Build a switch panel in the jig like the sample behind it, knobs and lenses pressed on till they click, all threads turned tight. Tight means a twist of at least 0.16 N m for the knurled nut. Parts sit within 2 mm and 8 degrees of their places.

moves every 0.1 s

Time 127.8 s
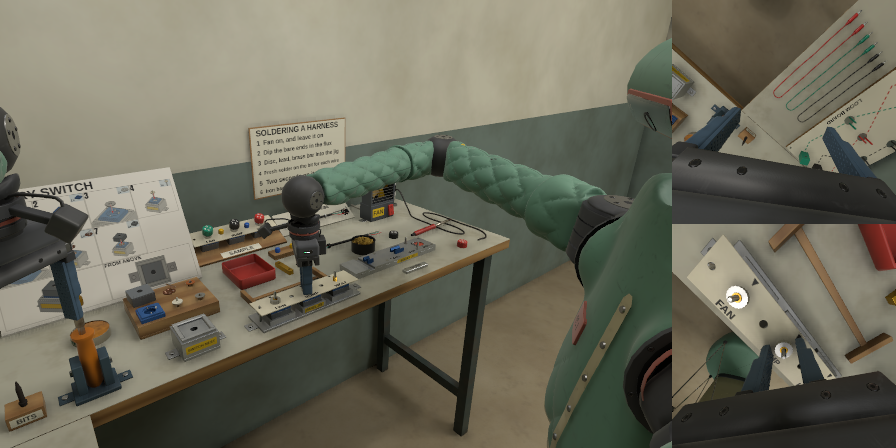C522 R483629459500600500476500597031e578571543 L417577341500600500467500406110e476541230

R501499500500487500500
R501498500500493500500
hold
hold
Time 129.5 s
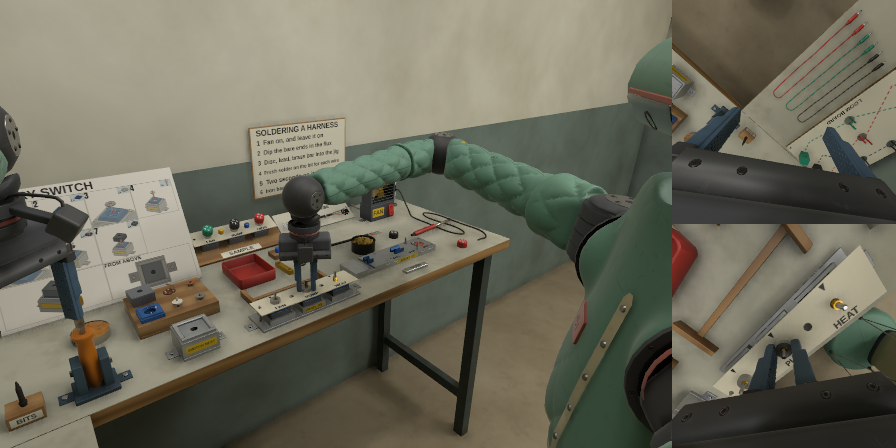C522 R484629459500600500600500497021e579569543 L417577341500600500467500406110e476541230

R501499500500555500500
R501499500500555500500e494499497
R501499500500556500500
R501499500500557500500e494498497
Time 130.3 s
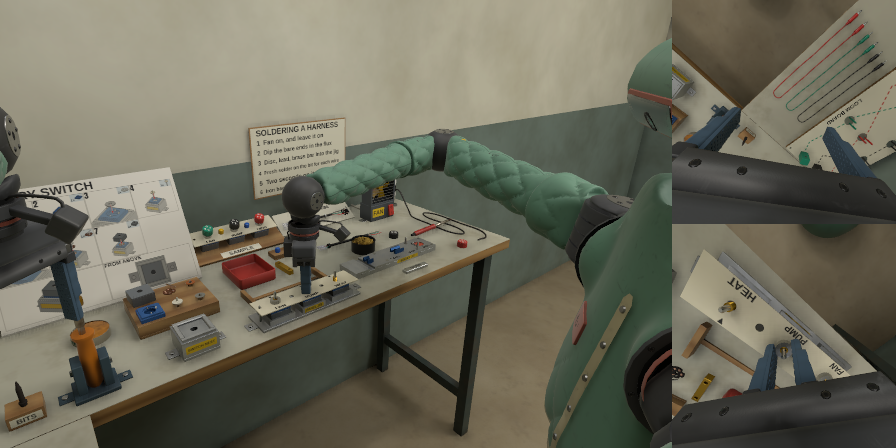C522 R484629459500600500490500401021e578567543 L417577341500600500467500406110e476541230

R501499500500556500500
R501499500500555500500e497498499
R501499500500556500500
R501499500500557500500e497498499
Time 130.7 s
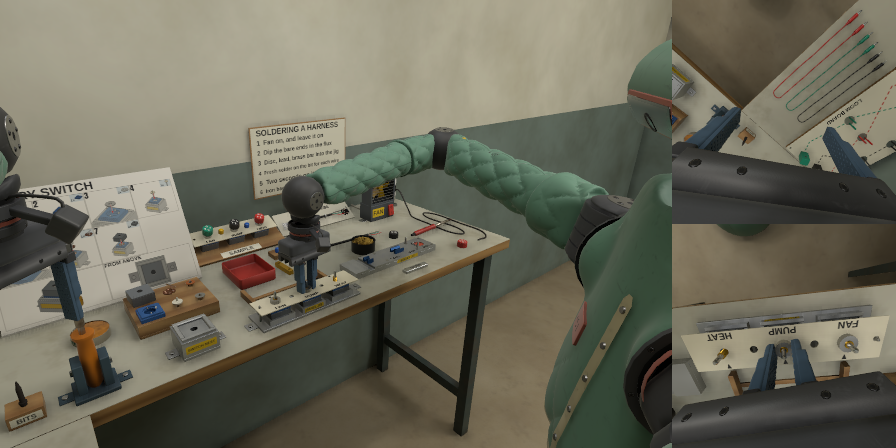C522 R484629459500600500420500440020e578566542 L417577341500600500467500406110e476541230

R501499500500556500500
R501499500500555500500e494498497
R501499500500553500500
R501499500500541500500
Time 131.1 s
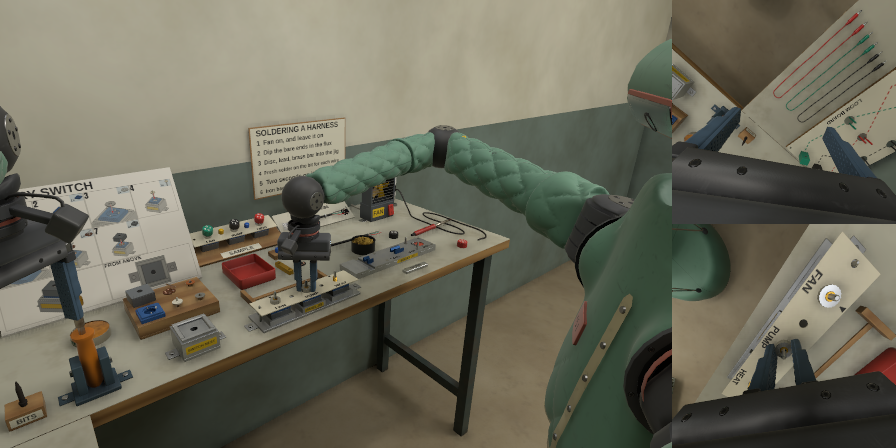C522 R484629459500600500401500517020e579565542 L417577341500600500467500406110e476541230

R501499500500526500511
R501499500500513500500
hold
R501498499
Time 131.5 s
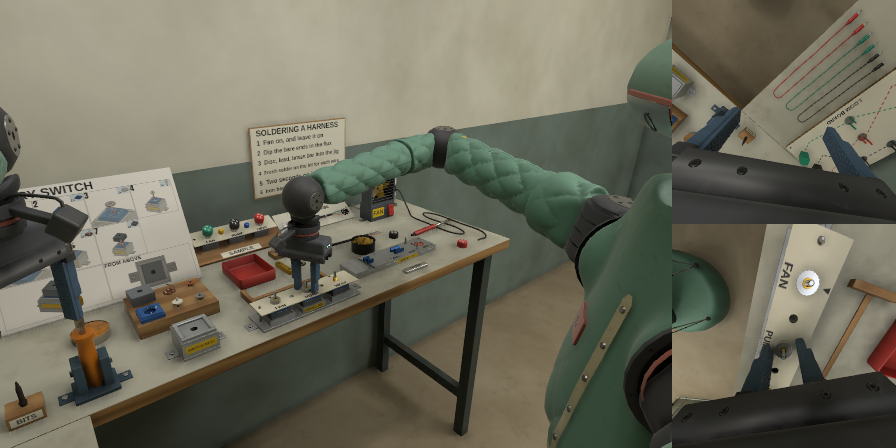C522 R484630459500600500409500541031e579565542 L417577341500600500467500406110e476541230

R501498499500496500500
R501498500500477500500e495500498
R501499500500456500500
R501499500500446500500e497503500
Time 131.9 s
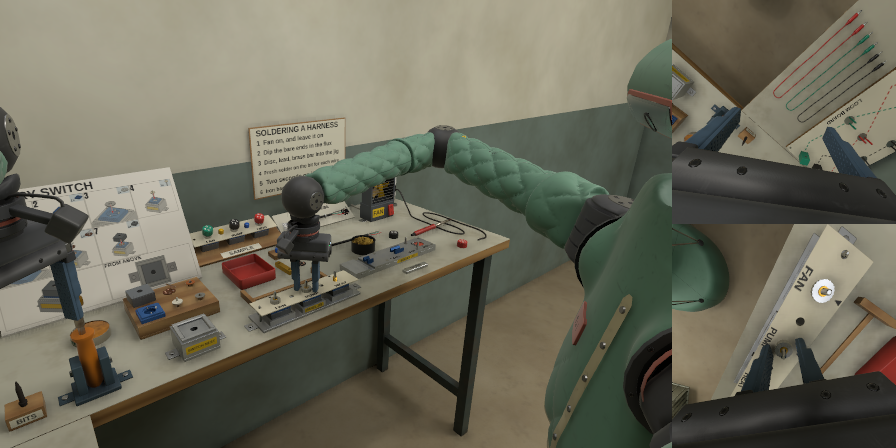C522 R484629459500600500400500509031e578565542 L417577341500600500467500406110e476541230

R501499500500444500500
R501498500500444500500e497504500
R501499500499444500500
R501499500500445500500e497504500
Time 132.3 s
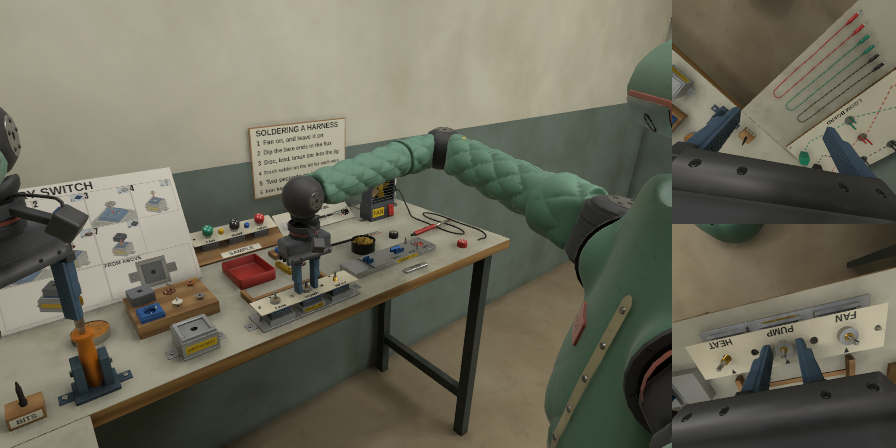C522 R484629459500600500425500434031e579566542 L417577341500600500467500406110e476541230

R501499500500444501500
R501498499500444501500e496503499
R501499500500444500500
R500498500500445500500
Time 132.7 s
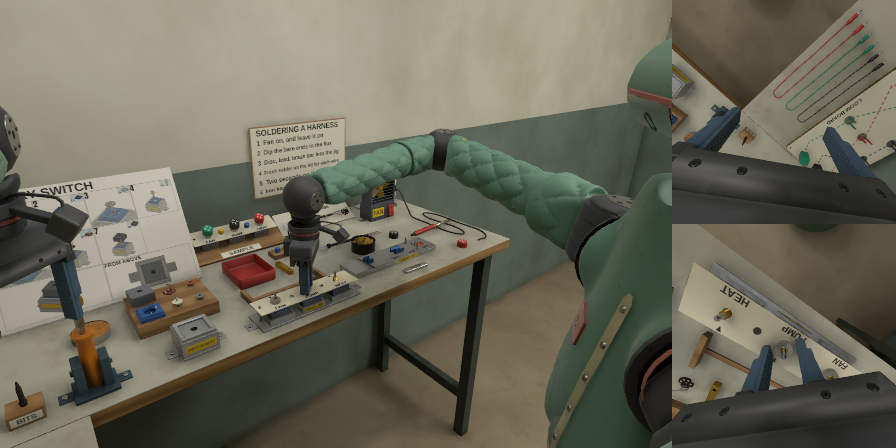C522 R484629459500600500498500400031e579567543 L417577341500600500467500406110e476541230

R501499500500444500500e496504499
R501499500500445500500
R501498500500445500500e496503499
R501499500500444500500
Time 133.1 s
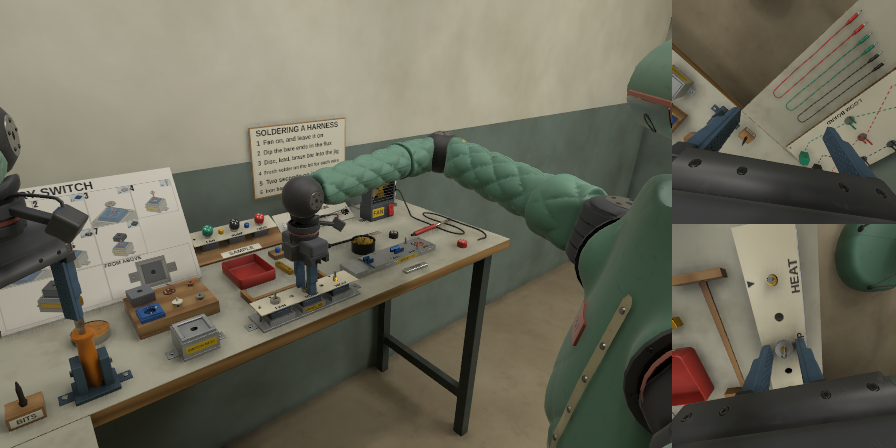C522 R484629459500600499571499430031e578568543 L417577341500600500467500406110e476541230

R501499500500444501500e495503498
R501499500500444501500
R501498500500444500500
R501499500500445500500e494505498
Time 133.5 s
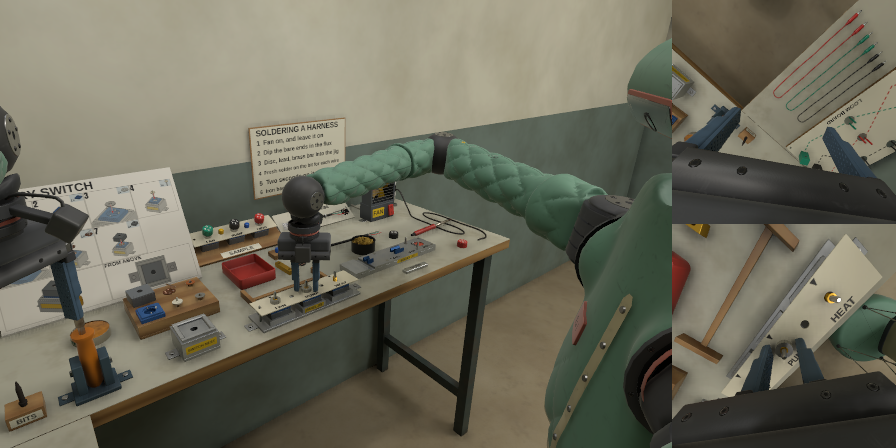C522 R484629459500600500600500505031e578570543 L417577341500600500467500406110e476541230

R501499500500444500500
R501499500500444501500e497501499
R501499499500444501500
R501498499500445500500
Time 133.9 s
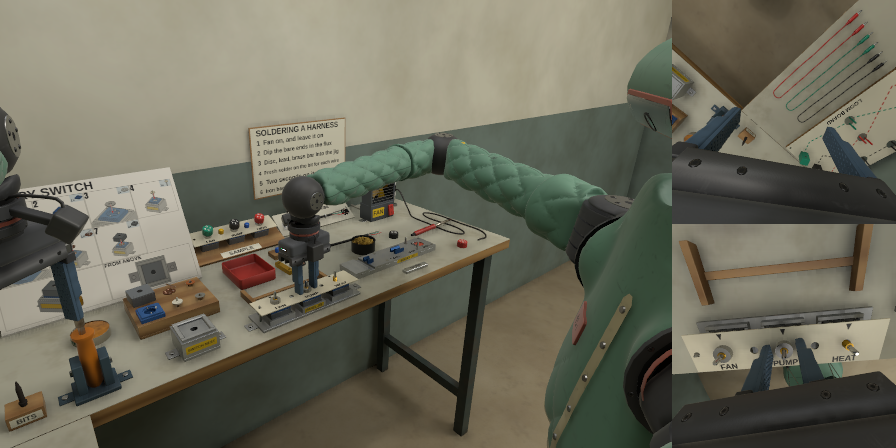C522 R483629459500600500565500576031e579570543 L417577341500600500467500406110e476541230

R501499500500444500500e496503499
R501499500500444500500
R501498500500446500500
R501499500500459500500
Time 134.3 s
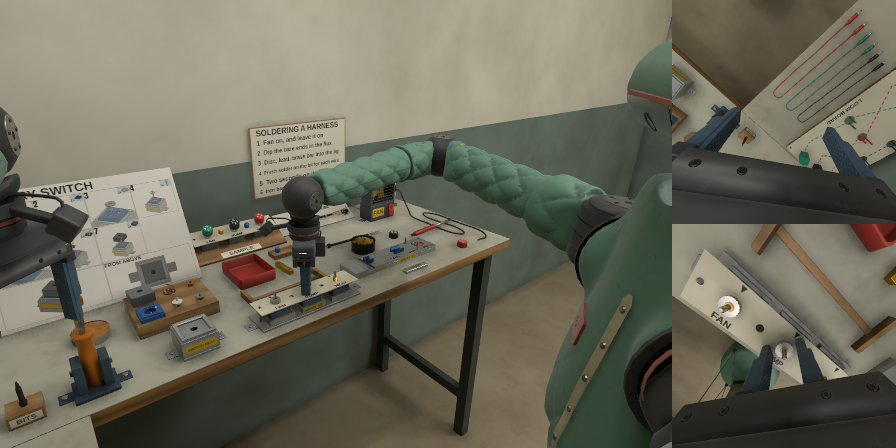C522 R484629459500600500489500599031e578571543 L417577341500600500467500406110e476541230

R501498500500474501469e497502499
R501498500500486500500
R501499500500494500500
R501499500500498500500
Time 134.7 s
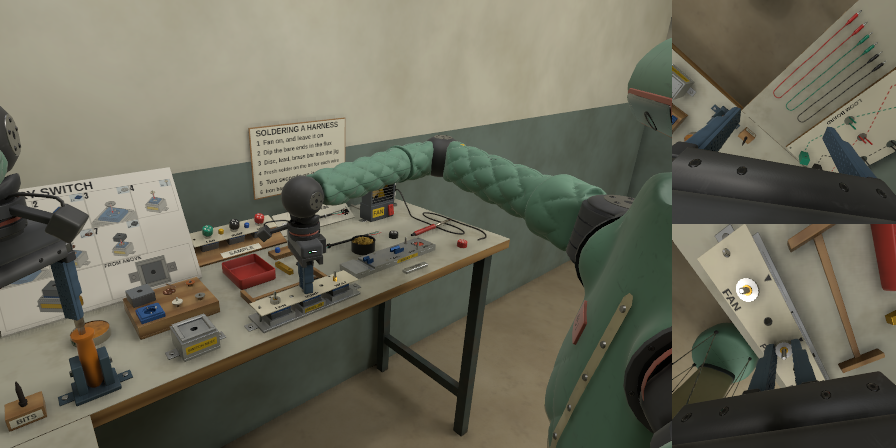C522 R483629459500600500464500593021e578571543 L417577341500600500467500406110e476541230

hold
hold
hold
hold
R501499500500520500500
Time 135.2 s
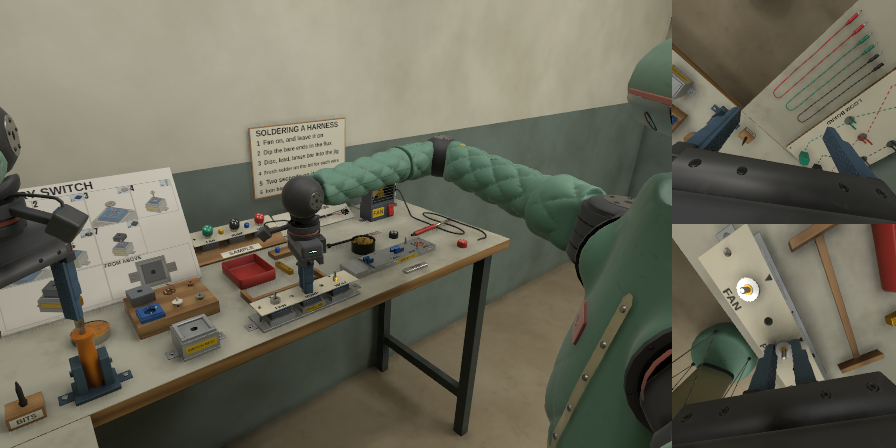C522 R483629459500600500466500594021e578571543 L417577341500600500467500406110e476541230

R501499500500540500500e497499499
R501499500500549500500
R501499500500550500500
R501499499500549500500e496500499
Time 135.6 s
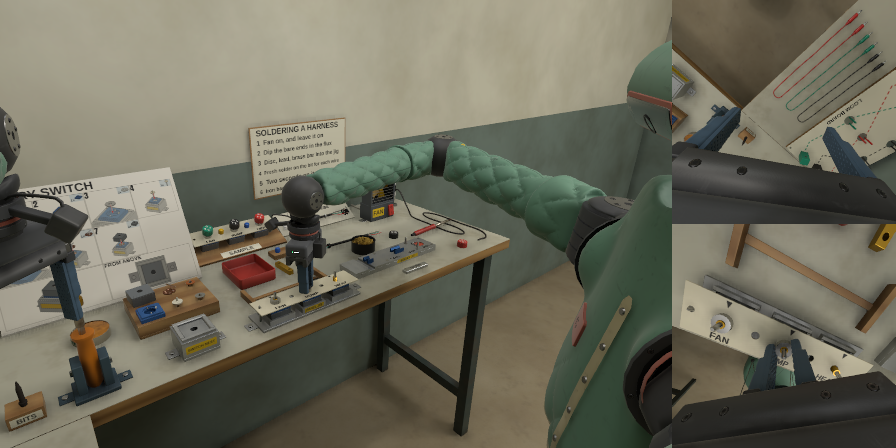C522 R483629459500600500536500593021e578571543 L417577341500600500467500406110e476541230

R501499500500549500500
R501499500500549500500e495500498
R501499500500549500500
R501499500500550500500e497499499
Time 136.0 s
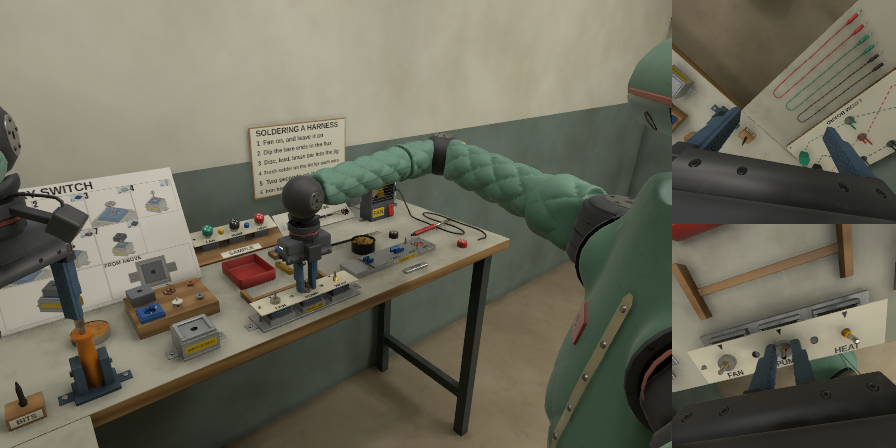C522 R484629459500600500589500546021e578570543 L417577341500600500467500406110e476541230

R501499500500550500500
R501499499500549500500e495499498
R501499499500550500500
R501499499500550500500e495499498
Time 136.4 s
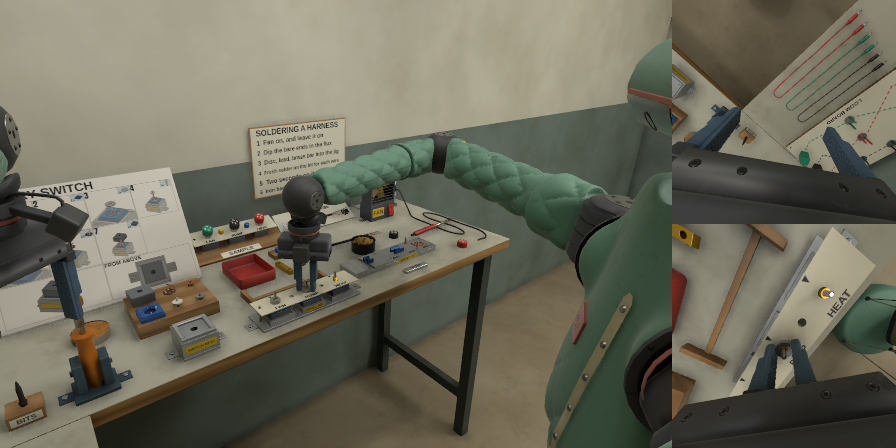C522 R484629459500600500597500475021e578569543 L417577341500600500467500406110e476541230

R501499500500547500500
R501499500500538500500
R501499500500528500500
R501499500500523500500e495500498
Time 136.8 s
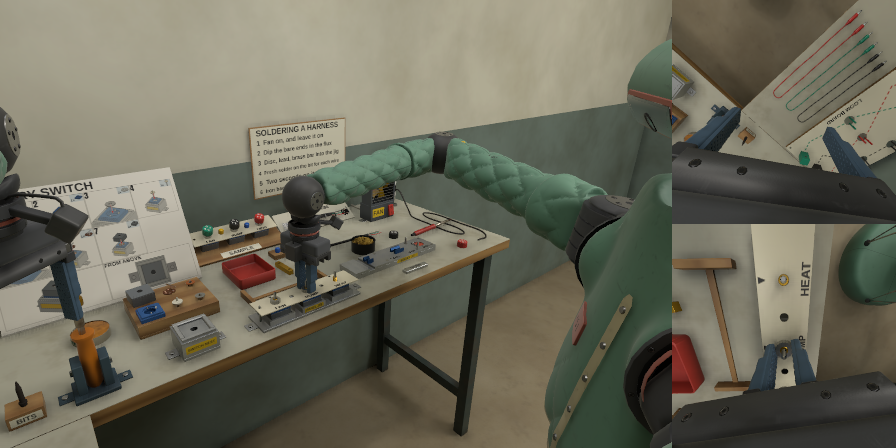C522 R484629459500600500571500430021e579569543 L417577341500600500467500406110e476541230

R501499500500523500500
R501499499500523500500
R501499499500522500500e495499498
R501499500500522500500
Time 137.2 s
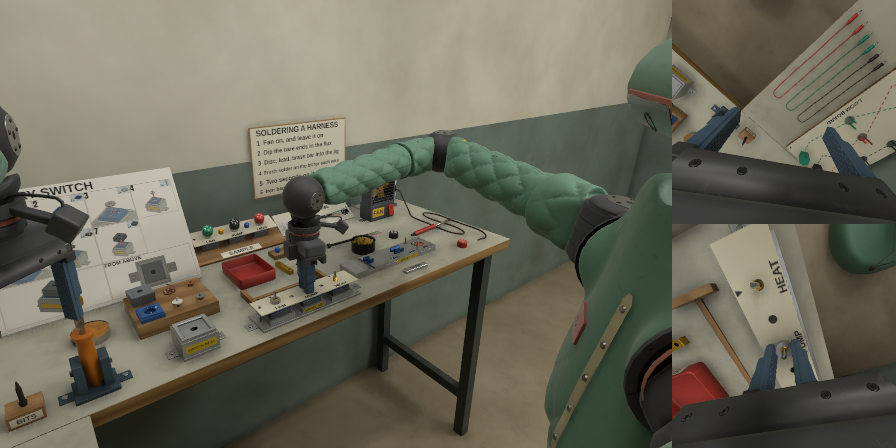C522 R484629459500600500544500410021e579568543 L417577341500600500467500406110e476541230

R501499500500522500500
R501499500500523500500
R501499500500523500500
R501499500500523500500e495500498
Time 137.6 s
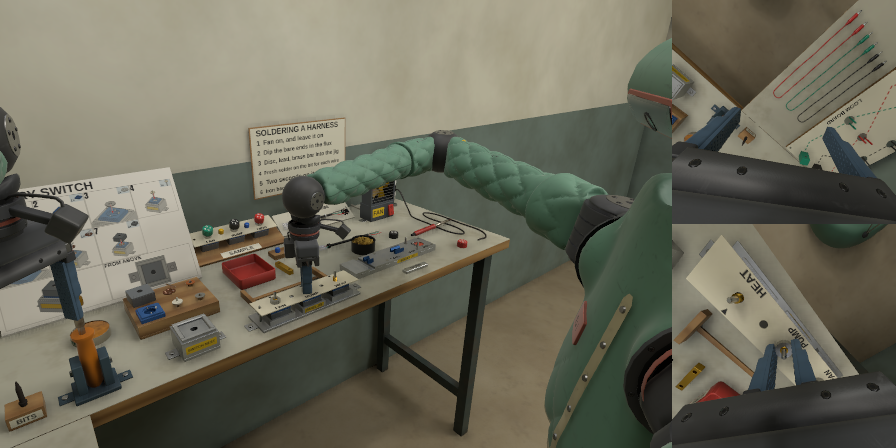C522 R484629459500600500513500401021e579568543 L417577341500600500467500406110e476541230

R501499500500523500500
R501499500500523500500
R501499500500523500500
R501499500500524500500e494499497
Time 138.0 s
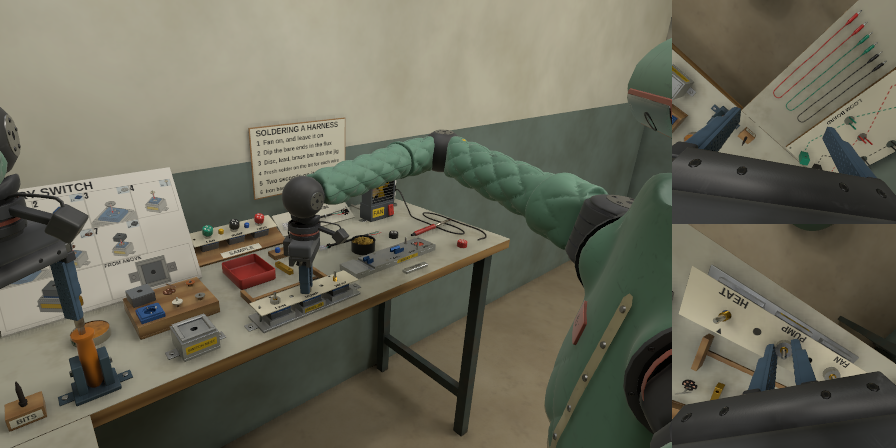C522 R484629459500600500480500402021e579568543 L417577341500600500467500406110e476541230

R500499500500524500500
R501499500500525500500
R501499500500524500500
R501499500500525500500
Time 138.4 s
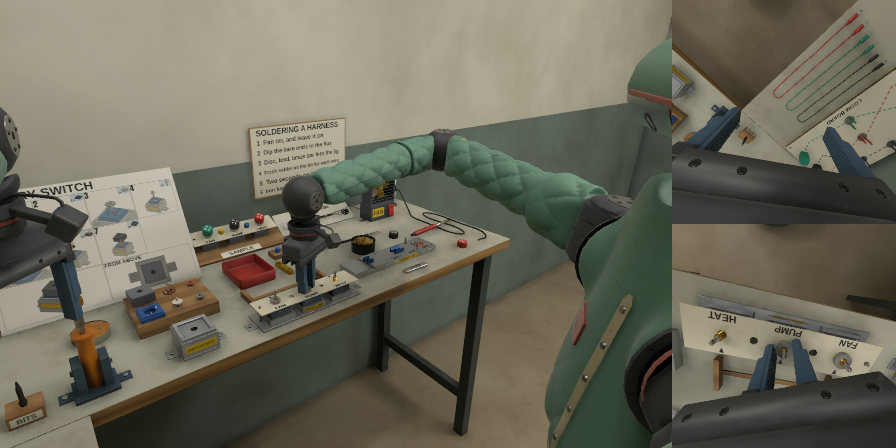C522 R484629459500600500448500414022e578567543 L417577341500600500467500406110e476541230

R501499500500524500500e495500498
R501499500500524500500
R501499500500523500500
R501499500500523500500e495500498
